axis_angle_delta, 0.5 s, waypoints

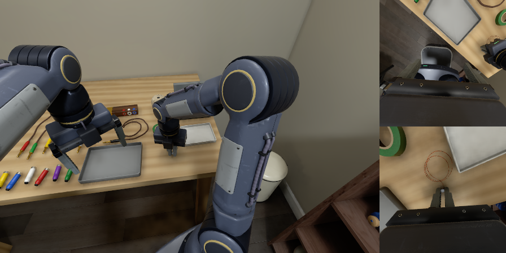R 382 -288 12, 0 0 -100, -79 -62 0, 9. L 371 -68 218, 0 0 -100, 0 -100 0, 110. Camera 32 -56 569, 52 -48 -70, -68 -73 0

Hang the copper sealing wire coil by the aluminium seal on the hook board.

right position: 0.1 -0.9 3.7; rotation: -0.50 -0.66 -0.56 5.3; gripper: 0.0
left position: 0.0 0.0 0.0; rotation: -0.60 -0.80 -0.01 0.1
